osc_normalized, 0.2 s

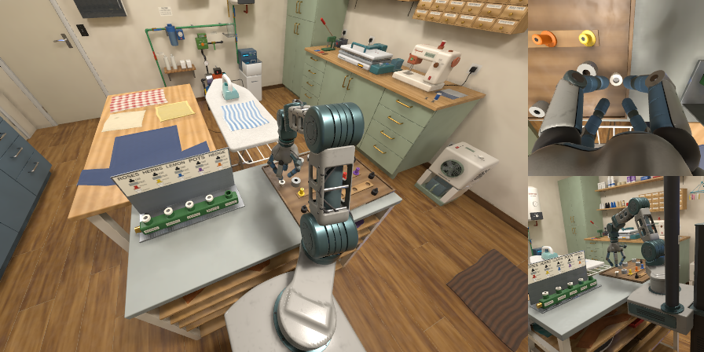R 543 -184 99, 0 0 -100, 70 71 0, 39, tips 0 -29 157, 30 0 158, 0 29 157, -30 0 157. Base. Head -23 46. Camera 14 132 703, 64 -27 -72, -39 -92 0

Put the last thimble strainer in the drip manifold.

[0.002, -0.003, -0.108, 0.000, 0.000, 0.000, 0.50, 0.000, 0.000, 0.000, 0.000, 0.000, 0.000, 0.000, 0.000, 0.000, 0.000, 0.000, 0.000, 0.000, 0.000, 0.000, 0.000, 0.000]
